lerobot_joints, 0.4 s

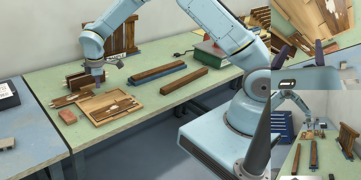R joints -27 46 13 91 -29 53 -38, 522 325 108, 0 -2 -100, -94 33 -1, 72. Torso joints 536. Base. Camera -206 688 592, 67 -51 -53, -59 -81 2
{"j1.pos": -27.4, "j2.pos": 45.7, "j3.pos": 12.9, "j4.pos": 91.1, "j5.pos": -28.7, "j6.pos": 53.1, "j7.pos": -37.8, "grip.pos": 100, "t1.pos": 536.1, "forward.pos": 0.0, "left.pos": 0.0, "turn_left.pos": 0.0}

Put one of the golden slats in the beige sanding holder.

{"j1.pos": -31.7, "j2.pos": 60.2, "j3.pos": 13.8, "j4.pos": 67.0, "j5.pos": -36.0, "j6.pos": 66.8, "j7.pos": -53.6, "grip.pos": 100, "t1.pos": 536.2, "forward.pos": 0.0, "left.pos": -0.1, "turn_left.pos": 0.0}
